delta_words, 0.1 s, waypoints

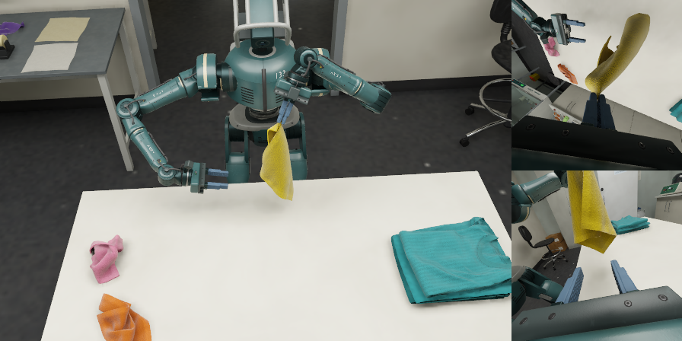R -163 1313 1252, 98 18 2, 2 0 -100, 51. L 43 1041 1254, -37 81 -46, 93 35 -14, 3. Base. Camera 2281, -3 71 70, 100 4 0

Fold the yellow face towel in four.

L right 0 tipaway 0 close 2 B500500500
